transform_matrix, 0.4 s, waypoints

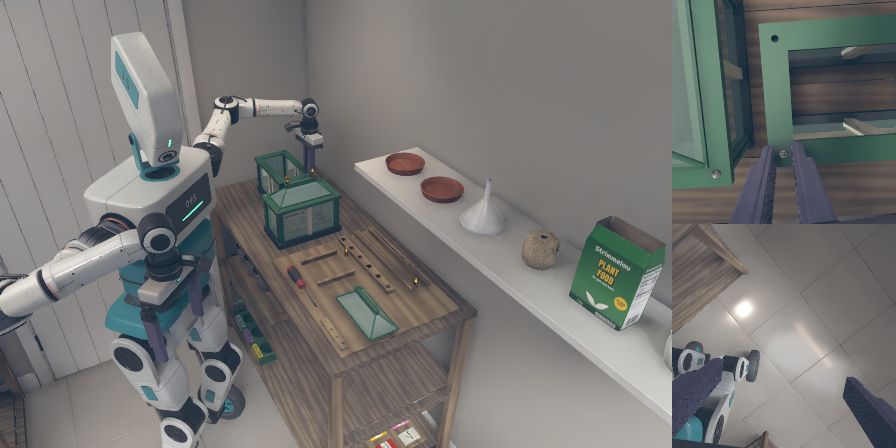R 320 -349 342, 0 0 -100, 0 -100 0, 128. L 204 703 173, -3 -3 -100, -79 61 1, 18. Base. Camera 888 -999 1159, -26 79 -56, 95 32 0
right matrix: 1.000 0.000 0.000 0.320 0.000 -1.000 0.000 -0.349 0.000 0.000 -1.000 0.342; gripper: 0.128
left matrix: -0.609 -0.793 -0.030 0.204 -0.792 0.610 -0.030 0.703 0.042 0.005 -0.999 0.173; gripper: 0.018
base: 0.000 0.000 0.000

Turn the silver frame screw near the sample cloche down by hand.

left matrix: -0.331 -0.943 -0.029 0.204 -0.943 0.332 -0.029 0.703 0.037 0.018 -0.999 0.172
base: 0.000 0.000 -0.001
